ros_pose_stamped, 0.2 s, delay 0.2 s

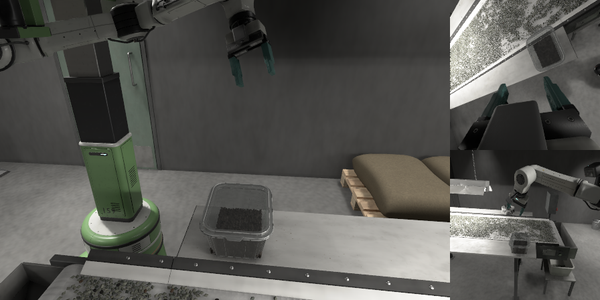R 316 706 1291, 47 25 -84, -20 -90 -38, 76. Camera 1013 731 1406, -90 -13 -42, -14 99 -2
pose: {position: {x: 0.3156, y: 0.7063, z: 1.2910}, orientation: {x: -0.950, y: 0.144, z: -0.223, w: 0.167}}
gripper: {position: 0.0760}

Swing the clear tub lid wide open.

pose: {position: {x: 0.3737, y: 0.7391, z: 1.2776}, orientation: {x: -0.889, y: 0.189, z: -0.322, w: 0.267}}
